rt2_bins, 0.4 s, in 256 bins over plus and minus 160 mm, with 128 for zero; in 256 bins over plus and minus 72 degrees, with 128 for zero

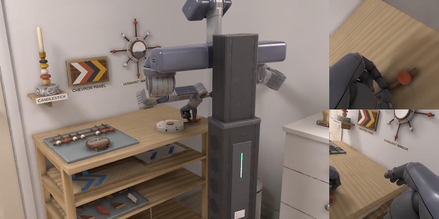R 545 -375 183, -7 59 -80, 64 64 42, 96, tips 15 -12 123, 21 106 124, 4 106 125, -13 107 122, -28 104 102. L 485 -118 5, 0 1 -100, -99 -12 0, 0, tips 19 -37 107, 19 -54 108, 7 -45 63, -10 -43 56, -22 -42 51. Base. Camera -1068 642 580, 90 -35 -27, -37 -93 -3

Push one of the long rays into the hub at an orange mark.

0 128 128 128 128 128 128 0 128 128 128 128 128 128 128 128 128 128 128 128 128 128 128 127 128 128 128 128 128 255 127 129 129 128 128 128 128 128 128 128 128 128 128 128 128 128 128 128
